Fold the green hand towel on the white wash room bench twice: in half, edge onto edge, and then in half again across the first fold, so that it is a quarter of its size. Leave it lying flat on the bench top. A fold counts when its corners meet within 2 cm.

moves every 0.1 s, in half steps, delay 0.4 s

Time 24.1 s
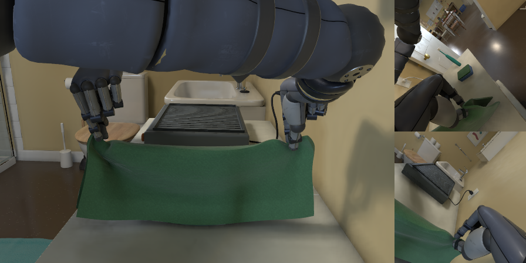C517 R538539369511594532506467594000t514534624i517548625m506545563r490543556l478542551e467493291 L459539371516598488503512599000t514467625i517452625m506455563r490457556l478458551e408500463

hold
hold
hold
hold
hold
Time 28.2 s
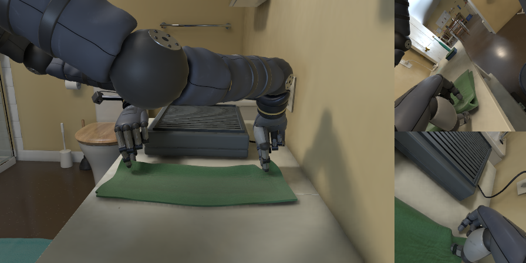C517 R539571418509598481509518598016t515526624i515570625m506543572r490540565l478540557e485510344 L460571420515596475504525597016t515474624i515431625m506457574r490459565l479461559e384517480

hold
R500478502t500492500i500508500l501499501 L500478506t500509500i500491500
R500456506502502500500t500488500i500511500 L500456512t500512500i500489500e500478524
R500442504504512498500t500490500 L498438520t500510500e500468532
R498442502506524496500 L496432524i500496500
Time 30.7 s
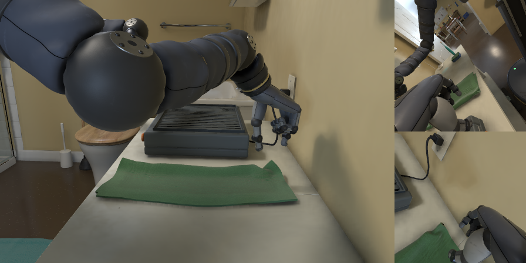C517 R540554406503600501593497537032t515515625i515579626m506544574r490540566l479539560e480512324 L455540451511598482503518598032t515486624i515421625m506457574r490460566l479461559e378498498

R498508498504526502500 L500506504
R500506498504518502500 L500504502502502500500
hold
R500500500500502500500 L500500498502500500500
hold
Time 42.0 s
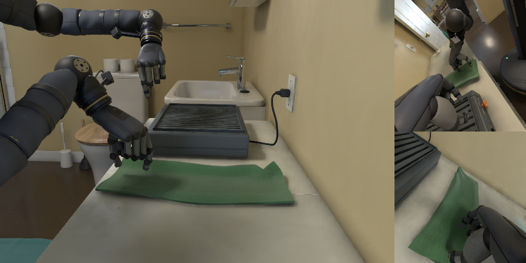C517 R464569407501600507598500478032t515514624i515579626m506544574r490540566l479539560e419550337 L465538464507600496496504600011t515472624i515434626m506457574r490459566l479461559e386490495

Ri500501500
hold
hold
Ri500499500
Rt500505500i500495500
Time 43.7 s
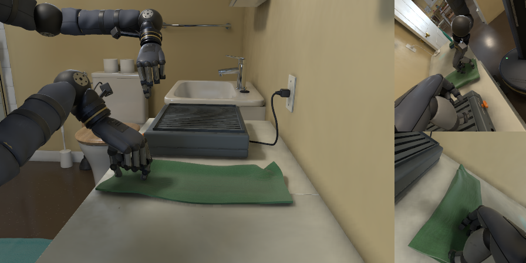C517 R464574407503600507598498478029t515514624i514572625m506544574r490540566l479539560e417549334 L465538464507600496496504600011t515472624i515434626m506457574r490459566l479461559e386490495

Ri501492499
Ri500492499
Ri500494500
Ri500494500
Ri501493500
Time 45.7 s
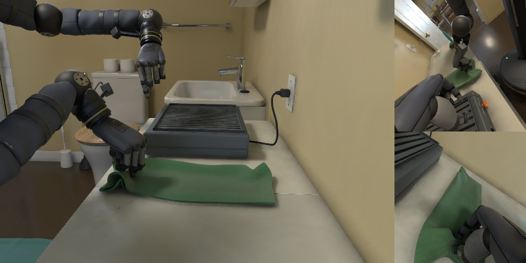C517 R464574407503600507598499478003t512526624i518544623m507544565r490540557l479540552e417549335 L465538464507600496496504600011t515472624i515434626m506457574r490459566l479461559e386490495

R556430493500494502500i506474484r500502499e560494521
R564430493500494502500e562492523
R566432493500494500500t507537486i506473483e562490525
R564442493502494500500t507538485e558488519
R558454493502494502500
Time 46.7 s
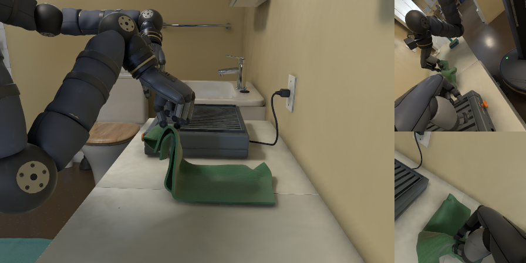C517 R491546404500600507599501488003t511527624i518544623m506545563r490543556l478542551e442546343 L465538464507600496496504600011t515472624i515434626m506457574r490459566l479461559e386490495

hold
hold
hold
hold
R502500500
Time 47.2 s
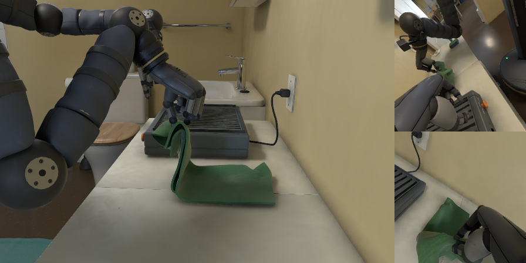C517 R494545404500600508599501488003t511527624i518544623m506545563r490543556l478542551e443545343 L465538464507600496496504600011t515472624i515434626m506457574r490459566l479461559e386490495

R514502498502498506500
R528506496502498514500
R544516495502498522500
R556528493504498528500
R564540493505498534500
R568548493505498536500t507539485
R566552491503496534500
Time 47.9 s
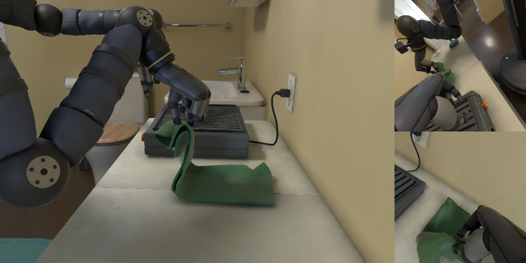C517 R497546403495600508599506489003t511527625i518544623m506545563r490543556l478542551e445544344 L465538464507600496496504600011t515472624i515434626m506457574r490459566l479461559e386490495

R562554491504498530500
R552548493504500526500
R544538495504498522500
R534524497502498516500
R522512496502500510500
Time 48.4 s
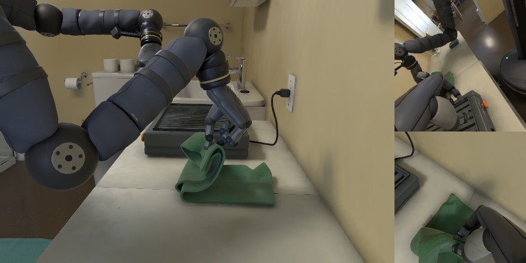C517 R512557402464593511593537492003t511526625i518543623m506545563r490543556l478542551e454540350 L465538464507600496496504600011t515472624i515434626m506457574r490459566l479461559e386490495

R510504498
hold
hold
hold
hold
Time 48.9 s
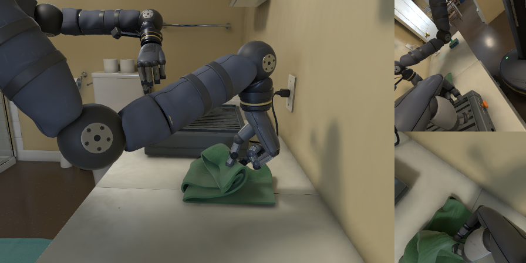C517 R523566400447584513584554494003t511526625i518543623m506545563r490543556l478542551e462535354 L465538464507600496496504600011t515472624i515434626m506457574r490459566l479461559e386490495

hold
R488488500500500498500
R476476500500500492500
R464472499498500486500
R458472499498500484500
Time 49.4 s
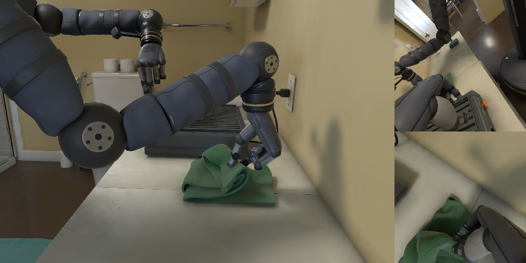C517 R523566400447584513584554494003t511526625i518543623m506545563r490543556l478542551e463535354 L465538464507600496496504600011t515472624i515434626m506457574r490459566l479461559e386490495

R460482499498500488500
R468496500498500492500
R484512500500500502500
R500522498502498510500
R514524498502498516500
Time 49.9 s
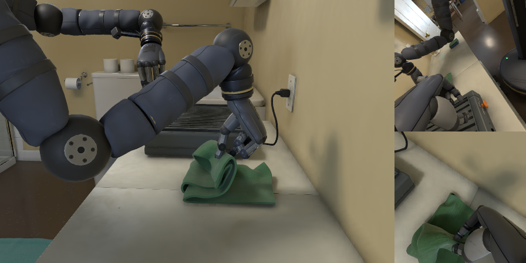C517 R514560400457589513589544493003t511526625i518543623m506545563r490543556l478542551e456539350 L465538464507600496496504600011t515472624i515434626m506457574r490459566l479461559e386490495

R522522498502498518500
R522516498502500512500
R516510498500500506500
R506504498500500502500
hold
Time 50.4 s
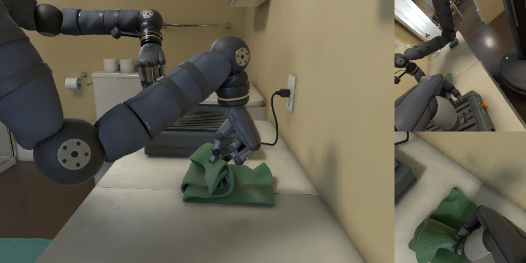C517 R515565400449585513585552494003t511526625i518543623m506545563r490543556l478542551e457539351 L465538464507600496496504600011t515472624i515434626m506457574r490459566l479461559e386490495

hold
R500500500t507540484
hold
R498496500500500498500
R488482502498500490500
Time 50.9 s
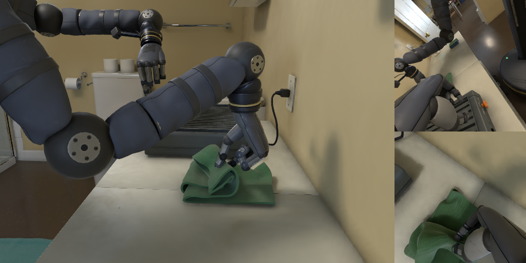C517 R517566400447584513584554494003t511526625i518543623m506545563r490543556l478542551e458538352 L465538464507600496496504600011t515472624i515434626m506457574r490459566l479461559e386490495

R474466502498500480500
R456450503496502472500
R444442505497502466500
R438444507497500466500
R438454507496500470500
R446470505498500476500
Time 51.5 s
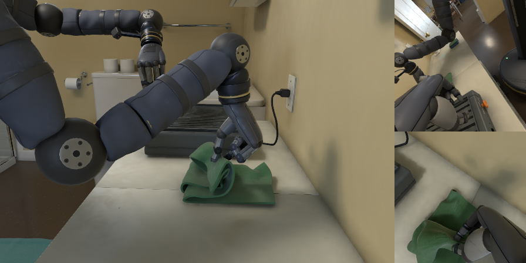C517 R513561400456589513589545493003t511526625i518543623m506545563r490543556l478542551e456539351 L465538464507600496496504600011t515472624i515434626m506457574r490459566l479461559e386490495

R462488503498500484500i506472482
R488510502500500500500
R510530500502500516500e504498500
R528542498502498526500
R540548495504498530500
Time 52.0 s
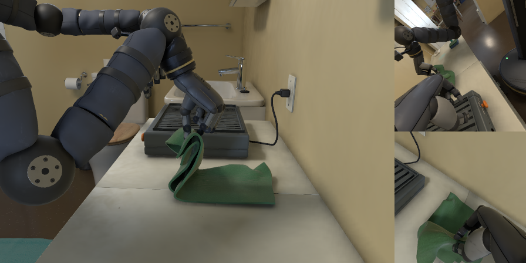C517 R498549401484598510598517491002t511528625i518545624m506545563r490543556l478542551e445545344 L465538464507600496496504600011t515472624i515434626m506457574r490459566l479461559e386490495

R546548495504498532500
R548544495504498530500
R548534495504498528500
R544524495504500524500
R536512497502500514500
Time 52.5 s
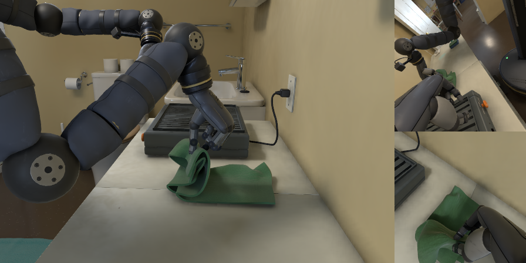C517 R505560401462592512592539492002t511527625i518544623m506545563r490543556l478542551e449543347 L465538464507600496496504600011t515472624i515434626m506457574r490459566l479461559e386490495

R524506498
R512500498
hold
hold
hold
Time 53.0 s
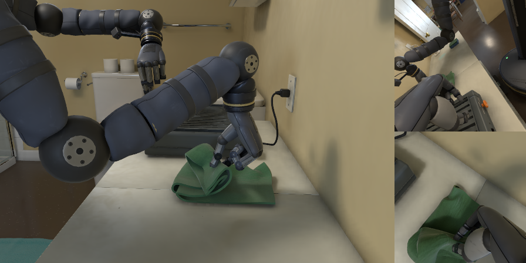C517 R514566400446583513583555494002t511527625i518544623m506545563r490543556l478542551e457539351 L465538464507600496496504600011t515472624i515434626m506457574r490459566l479461559e386490495

hold
R506508500
R512514500
R510514498
R506512498t508538485i506474483
R502508500t506529490i503485491m500499503r500499502l500499501
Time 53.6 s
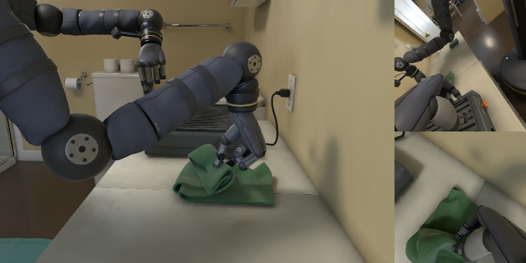C517 R515566400447584513584554494002t511527625i518544623m506545563r490543556l478542551e458538351 L465538464507600496496504600011t515472624i515434626m506457574r490459566l479461559e386490495

Rt504510497i499508500m500499506r500499504l501498506
R500500500t504497499i497524502m500498508r500497507l501498505
Rt505495500i497525502m500499508r500498507l501499506
Rt505493500i498521500m500499504r500499505
Rt501496500i499508500m500500502r500500502l500500502
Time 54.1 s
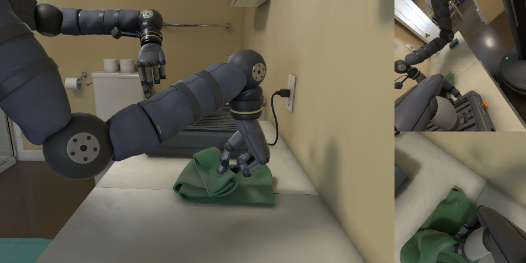C517 R517569400447584513584554494002t510528625i518547624m506544566r490542558l478540553e458538351 L465538464507600496496504600011t515472624i515434626m506457574r490459566l479461559e386490495

Rt500499500i501500500m500501502r500500502l500500502
R500498500i500497500l500500501
R504490500500500494500i500497500
R510478500498500488500
R508462498498500482500
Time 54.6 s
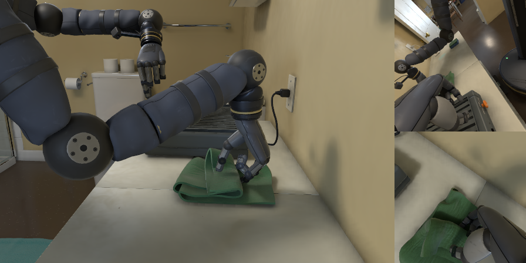C517 R517569399447584513584554494021t516522624i515574625m507543573r490540565l479539559e458538351 L465538464507600496496504600011t515472624i515434626m506457574r490459566l479461559e386490495

R502446500498502480500t499504500i500497500
R484438502498502478500t500511500i501490500
R462440503496500476500t500507499i501493499m500500499r500500499l500500499
R432458507496500476500t500501500i500498500m499500500r500501500l501500500
R410476509498502476500t500500499i500499500
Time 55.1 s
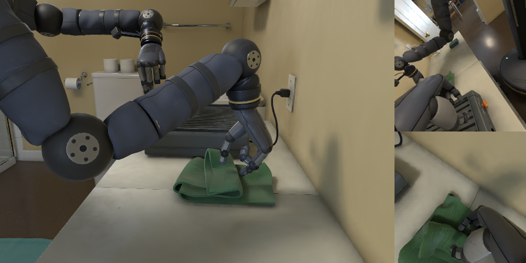C517 R519563399456589513589545493019t515523624i515571625m507544574r490540566l479539560e458538350 L465538464507600496496504600011t515472624i515434626m506457574r490459566l479461559e386490495

R402496509498502476500t501512497i501488497m500500498r500500499l500500499
R412506509498500478500t500501500i500498500m501500500r500499500l500500501
R446508507498500488500t500500501i500500501m500500501
R482504502t500504499i501496499m499500500r500500499l500500499
Rt500500501i500501501m499500500r500501500l500500499
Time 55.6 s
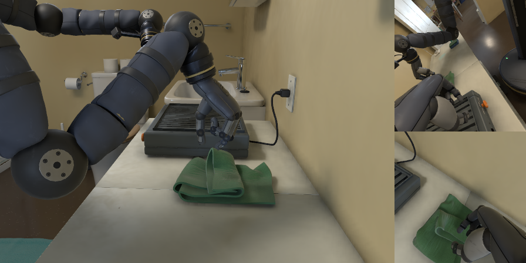C517 R504552401478597511597523491008t515530624i516563625m506544574r490541566l479539559e450542346 L465538464507600496496504600011t515472624i515434626m506457574r490459566l479461559e386490495

Rt500505499i500494499m500500499r500501499
R500504502t500496501i499504501m500500501r500500501l500500501
R504530506500500494500t499497501
R512558510498500490500e480504476
R514562508498500488500
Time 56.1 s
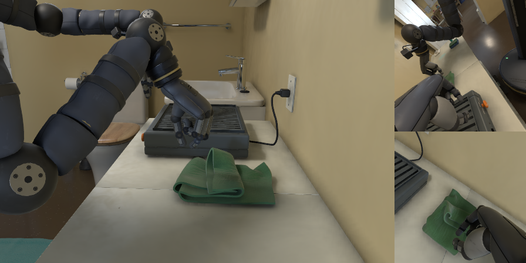C517 R495553402485598510598516491000t515536623i516557625m506544574r490540565l479539559e441546342 L465538464507600496496504600011t515472624i515434626m506457574r490459566l479461559e386490495

R514554506500500490500
R516538504500500492500
R522524502500500494500
R542512499
R562506497
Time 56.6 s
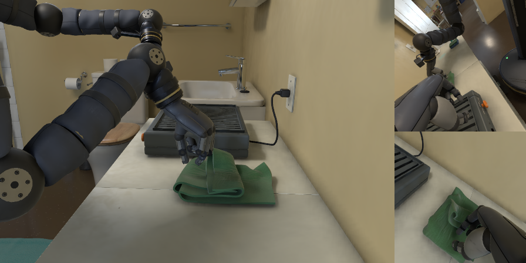C517 R498564403492599509599509491004t515533624i516560625m506544575r490540566l478539560e437546339 L465538464507600496496504600011t515472624i515434626m506457574r490459566l479461559e386490495

R576502493
R582500491
R584496493500500502500
R584494493i499501501
R578494493500500502500
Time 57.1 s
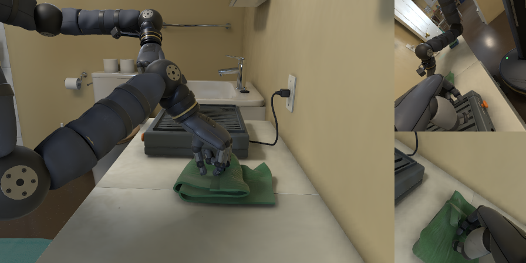C517 R509570403495599509599506491004t515533624i516559625m506544575r490540566l478539560e440546339 L465538464507600496496504600011t515472624i515434626m506457574r490459566l479461559e386490495

R568490493500500504500
R548484495502500504500i500501500
R530474496502500504500
R506460498
R482446500
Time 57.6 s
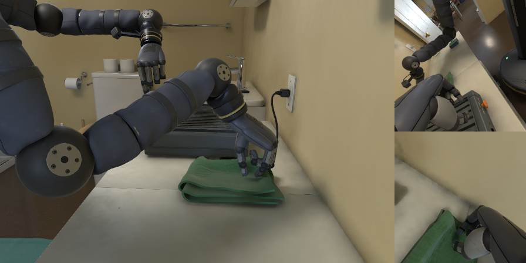C517 R531569401493599509599508491004t515533624i515560626m506544575r490540566l478539560e453540343 L465538464507600496496504600011t515472624i515434626m506457574r490459566l479461559e386490495

R452444501e496504488
R428448499
R410460497
R400468497
R398476496
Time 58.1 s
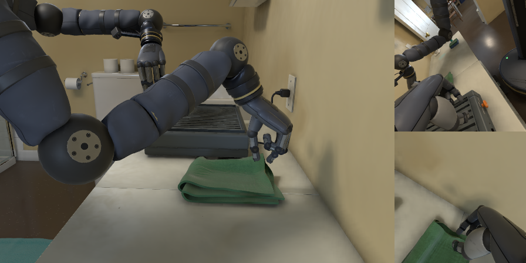C517 R534558401490599510599511491004t515533624i516560626m506544575r490540566l478539560e460537346 L465538464507600496496504600011t515472624i515434626m506457574r490459566l479461559e386490495

R406482497
R426490497
R448496497
R472500498
R490500500
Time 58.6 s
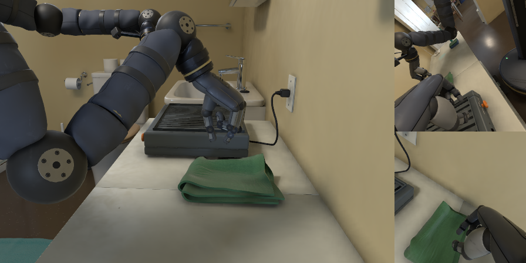C517 R509549400491599510599510491004t515533624i516560626m506544575r490540566l478539560e451541341 L465538464507600496496504600011t515472624i515434626m506457574r490459566l479461559e386490495

hold
hold
R508500496498498498500t500497500i499504500
R518502492498496496500t500488500i499512500
R528504486498494492500t500480500i499520500
R534508481498492490500t501480500i500520500
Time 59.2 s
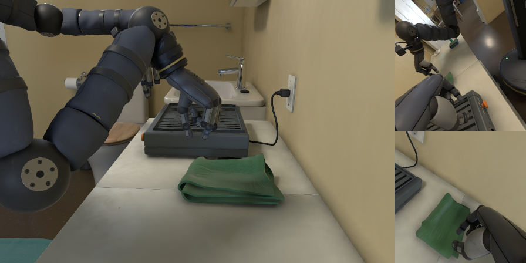C517 R499548400490599510599510491004t515533624i516560626m506544575r490540566l478539560e446544340 L465538464507600496496504600011t515472624i515434626m506457574r490459566l479461559e386490495

R540514477496488488500
R542518475496486486500e503488452
R540526475496486486500t500498500e497488450
R538532475496488486500e491490454
R532538478496488486500
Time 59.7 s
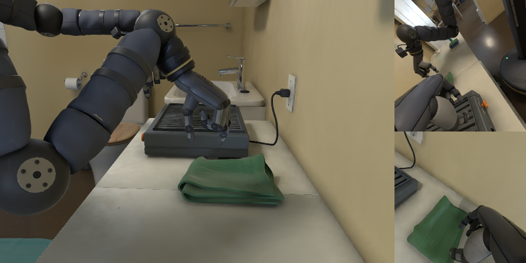C517 R505549397495600508600505495031t515515625i515579626m506544575r490540566l478539560e447543336 L465538464507600496496504600011t515472624i515434626m506457574r490459566l479461559e386490495

R526540480496486486500
R518540484496488486500
R512540488498490488500
R508538494498494492500
R506532496
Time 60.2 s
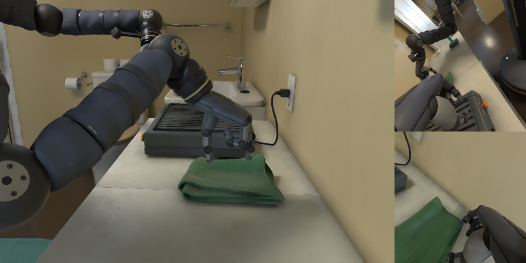C517 R516556390507600503599493508040t515509625i515584626m506544575r490540566l478539560e446540324 L465538464507600496496504600011t515472624i515434626m506457574r490459566l479461559e386490495

R502524498
R500518500
R500516500
R500516500
R500512500
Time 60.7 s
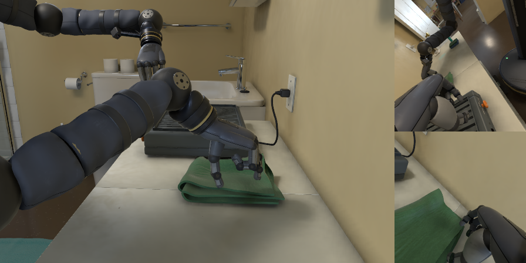C517 R520567387515599502598485516040t515509625i515584626m506544575r490540566l478539560e441540318 L465538464507600496496504600011t515472624i515434626m506457574r490459566l479461559e386490495

R500510500
hold
hold
R500502500
hold
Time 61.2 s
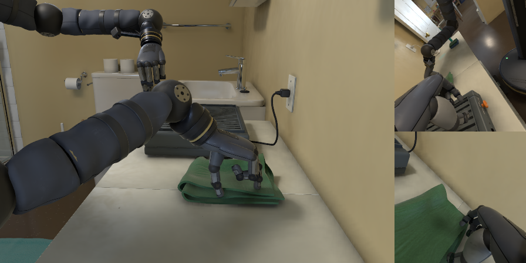C517 R520571387515599502598485516040t515509625i515584626m506544575r490540566l478539560e440540318 L465538464507600496496504600011t515472624i515434626m506457574r490459566l479461559e386490495

Rt499497500i500502500
hold
R504502500500500502500t499494500i500504500
R506502500t500494499i500504500
R506500500500498502500i500504500
Rt499495499
hold
Ri500501499
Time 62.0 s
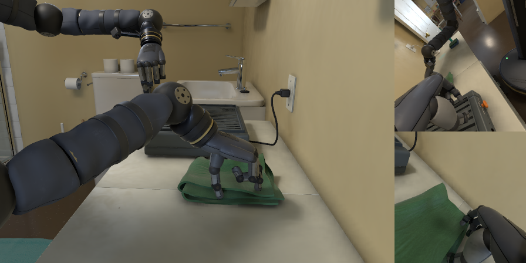C517 R521572387514599502598486515044t515507625i515587626m506544575r490540566l478539560e441540319 L465538464507600496496504600011t515472624i515434626m506457574r490459566l479461559e386490495

Rt500498500
Rt500499500
Ri500499500
Rt500500501
R500504500500504500500
R500506502500506502500
Rt500501500
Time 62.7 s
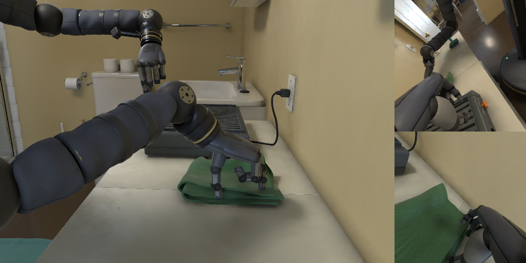C517 R522572387514599502598486516049t515503624i515590625m506544575r490540566l478539560e442540319 L465538464507600496496504600011t515472624i515434626m506457574r490459566l479461559e386490495

Rt501499500i500501501
R500504500
R502504500t502497499i500503500
R504504502i500503500
R506504502500500502500t502497500i500504500
Rt502498500i500503500
hold
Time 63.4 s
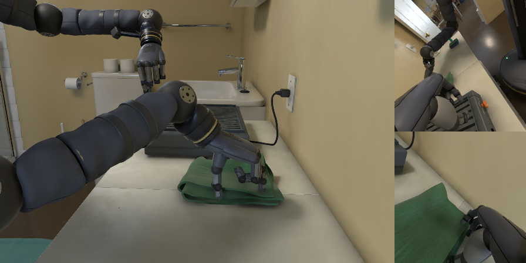C517 R522572387513599502598487514048t514503625i515590626m506544575r490540566l478539560e442540320 L465538464507600496496504600011t515472624i515434626m506457574r490459566l479461559e386490495

Rt501502501
Rt501507501i500496501m501500498r500500499l501500499
R500500500t501511501i500492501m501500497r500500497l501500497
R500492500t501513500i500489500m500500497
R500482498t501512500i501489500m500500497
R500470492502496496500t500501501i500499501m500500499
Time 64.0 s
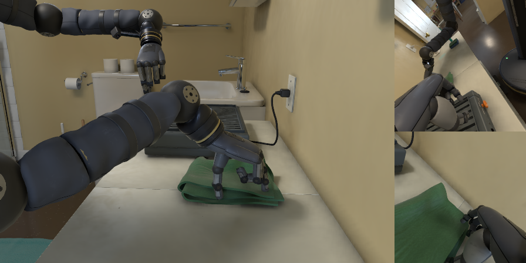C517 R522572387511599501598488514053t514501624i515593626m506544575r490540566l478539560e443540321 L465538464507600496496504600011t515472624i515434626m506457574r490459566l479461559e386490495

R500460486504490492500t500484501i500515500m500500502r500500502l500500502
R498456474506484488500t500476498i500523497m500500504e497474442
R499456462508478486500t500480497i500517496
R499460448510474484500r500500501l500500501
R499464440512474482500
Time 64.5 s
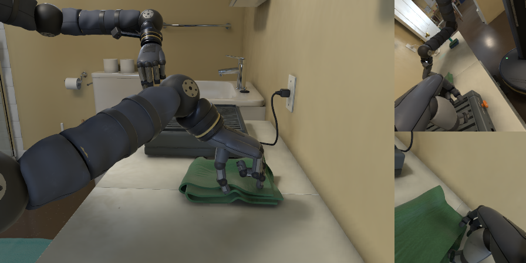C517 R522569387512599502598487515034t515514625i515582627m506544571r490540563l479539557e443539319 L465538464507600496496504600011t515472624i515434626m506457574r490459566l479461559e386490495

R497470432512472482500i500501500
R499476428510472480500
R499486424510472480500
R499494420512474482500
R499502420512474482500
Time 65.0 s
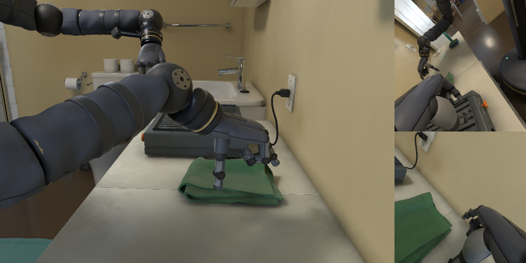C517 R523558376524596514590472533071t515488623i515605623m506544574r490540566l479539559e438529299 L465538464507600496496504600011t515472624i515434626m506457574r490459566l479461559e386490495

R501508424512472480500
R501516430510474480500
R501522436510476482500e528440488
R499526446510476484500e518482500
R495526456508478488500e510506504
